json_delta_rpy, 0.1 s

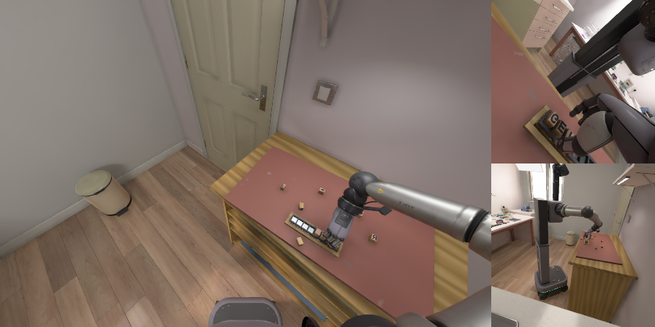R 320 -278 923, 0 1 -100, -80 60 0, 25, tips 12 13 104, 13 65 105, 5 37 62, -8 34 55. Base. Head 0 48. Camera 129 -3 1489, 67 0 -74, 0 -100 0

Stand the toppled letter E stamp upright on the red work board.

{"arm": {"position": {"x": -0.4, "y": 0.0, "z": 5.8}}}
